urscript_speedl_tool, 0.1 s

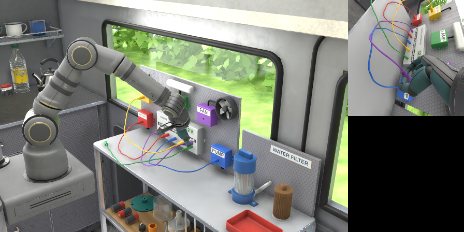R 45 607 1248, 40 91 -4, -12 10 99, 2, tips 14 28 89, 16 48 91, 5 38 53. Base. Camera 747, 0 37 93, 100 1 0

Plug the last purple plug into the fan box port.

speedl(in_tool([-0.113, 0.106, -0.068, -0.34, -0.09, -1.00]), a=5)
rq_move(255)
set_thumb([0.000, 0.000, 0.000])
set_index([0.000, 0.000, 0.000])
set_middle([0.000, 0.000, 0.000])
set_base([0.000, 0.000, 0.00])
